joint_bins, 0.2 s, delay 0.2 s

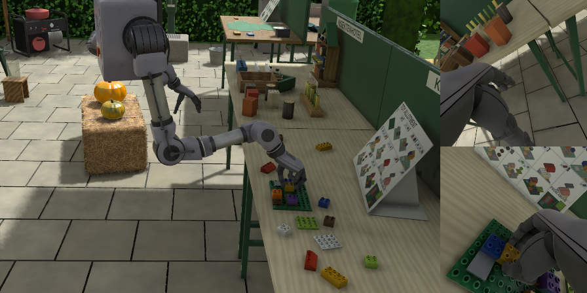R joints 4 5 98 -6 -67 19, 509 -328 29, 1 1 -100, 95 -30 0, 25, tips 15 26 124, 22 66 125, 5 66 125, -12 43 56, -28 40 50. L joints -39 59 111 24 -30 37, 344 484 26, 0 0 -100, -100 0 0, 96, tips 15 12 123, 26 -105 124, 5 -106 125, -16 -106 122, -40 -102 103. Torso joints 490. Base. Camera -201 -1657 819, 29 87 -40, 95 -30 4

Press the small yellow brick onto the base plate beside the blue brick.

127 128 127 127 130 128 27 128 128 128 128 128 128 128 128 128 128 128 128 128 128 128 127 129 128 127 128 129 255 128 128 128 128 128 128 128 128 128 128 128 128 128 128 128 128 128 128 128
